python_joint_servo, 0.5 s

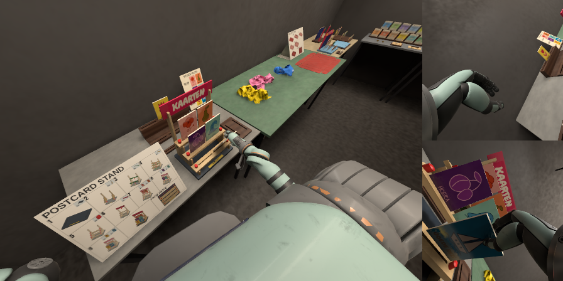R joints -18 24 0 116 7 -20 6, 418 -347 205, 69 -22 -69, 72 27 64, 4, tips 12 30 105, 20 46 105, 5 47 106. L joints 36 14 60 125 111 -155 32, 403 423 441, 49 -14 -86, -83 23 -51, 20, tips 12 -23 105, 20 -56 106, 5 -56 106. Torso joints 411. Base. Head -30 50. Camera 62 -38 739, 55 -32 -77, -50 -87 0
right.servo_j([-0.312, 0.425, -0.004, 2.023, 0.127, -0.341, 0.111])
right.gripper.move(0.004)
right.move_thumb(0.012, 0.030, 0.105)
right.move_index(0.020, 0.046, 0.105)
right.move_middle(0.005, 0.047, 0.106)
left.servo_j([0.622, 0.244, 1.054, 2.173, 1.937, -2.707, 0.559])
left.gripper.move(0.020)
left.move_thumb(0.012, -0.023, 0.105)
left.move_index(0.020, -0.056, 0.106)
left.move_middle(0.005, -0.056, 0.106)
torso.move(0.411)
base.move(0.000, 0.000, 0.000)
head.move(-0.522, 0.871)

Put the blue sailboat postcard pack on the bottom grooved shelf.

right.servo_j([-0.316, 0.423, -0.011, 1.991, 0.109, -0.291, 0.096])
right.gripper.move(0.000)
right.move_thumb(0.013, 0.033, 0.104)
right.move_index(0.019, 0.045, 0.105)
right.move_middle(0.005, 0.046, 0.106)
